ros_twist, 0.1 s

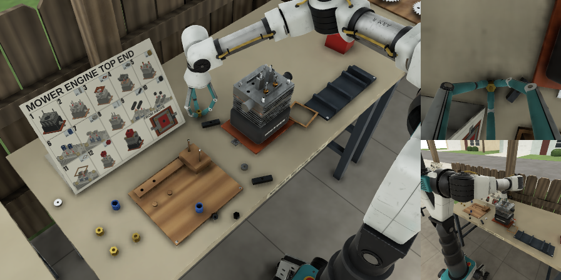R 674 -147 15, 0 0 -100, -89 46 0, 14, tips 0 -13 198, 11 7 199, -12 7 199. Base. Camera 55 532 1024, 40 -47 -79, -77 -64 0

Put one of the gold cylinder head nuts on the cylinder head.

twist: {linear: {x: 0.001, y: 0.000, z: 0.055}, angular: {x: 0.00, y: 0.00, z: 0.00}}
gripper: {position: 0.000}
thumb: {thumb_x: 0.000, thumb_y: 0.000, thumb_z: 0.000}
index: {index_x: 0.000, index_y: 0.000, index_z: 0.000}
middle: {middle_x: 0.000, middle_y: 0.000, middle_z: 0.000}
cmd_vel: {linear: {x: 0.000, y: 0.000}, angular: {z: 0.00}}
